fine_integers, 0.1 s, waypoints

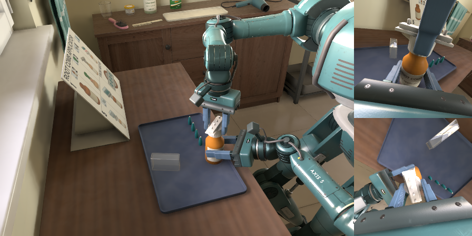R 434 14 125, 0 1 -100, 80 -60 0, 41. L 438 14 51, 84 -48 -26, -50 -87 0, 52. Base. Camera 608 638 637, -9 -80 -59, -99 14 -4
43418,1405,12495,-28046,-13961,-115,4086,43821,1353,5147,21903,-5874,16870,5246,0,0,0

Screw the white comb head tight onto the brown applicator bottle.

43382,1446,12087,-28027,-13973,-193,3090,43807,1395,4911,22013,-5844,16811,4712,-2,-2,0
